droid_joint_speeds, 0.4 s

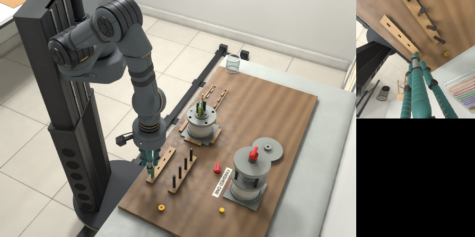R joints 95 -65 44 125 -7 16 -101, 292 -305 97, -5 1 -100, 94 -34 -5, 26. Torso joints 907. Base. Camera 482 -1013 1070, -9 69 -72, 99 13 0

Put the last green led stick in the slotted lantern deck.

[-0.02, 0.03, 0.14, -0.06, 0.02, -0.05, 0.01, 0.79, 0.000, 0.000, 0.000, 0.000]
